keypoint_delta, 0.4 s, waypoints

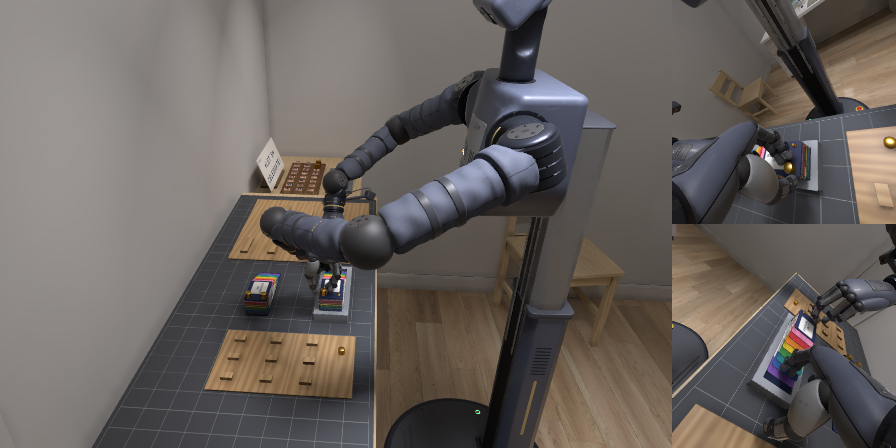R 5 748 1188, -1 100 -2, -8 -2 -100, 68, tips 15 5 124, 24 88 126, 6 88 126, -10 41 66, -22 39 59. L -30 704 996, 0 100 0, -90 0 -44, 20, tips 15 -30 124, 24 -65 126, 7 -65 126, -10 -40 66, -22 -39 60. Base. Camera 802, 0 47 88, 100 0 0

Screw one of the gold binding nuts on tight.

R500506500503498508502501499t500500500i500499500m500502501r500500500l500501500 L500506499524501486479500517t500500500i500501500m500500500r500500500l500500500 B500500500
